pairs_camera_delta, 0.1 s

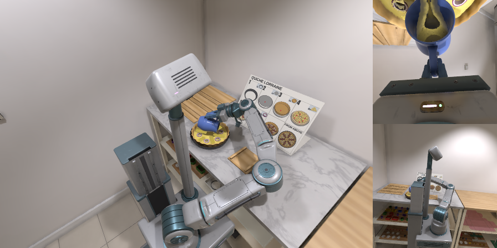R 123 -48 1047, -78 14 60, -39 64 -66, 13. Base. Camera 820, -10 -75 -65

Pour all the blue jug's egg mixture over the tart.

position x=+1 y=-1 z=-2 rotation rx=+0.2 ry=-0.7 rz=+0.8 grip=-12 | base forward=+0 left=+0 turn_left=+0.0
